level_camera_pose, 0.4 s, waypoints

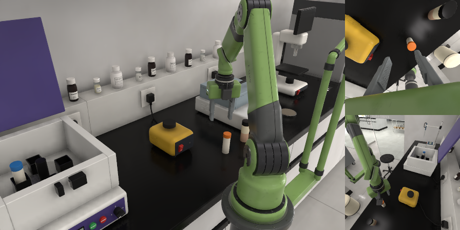R 177 505 934, -1 100 0, 99 1 14, 58. Camera 654, 0 47 88, 100 0 0
R544626484499600500599501514058

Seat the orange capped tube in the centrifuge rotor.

R552638484500600500600500500058
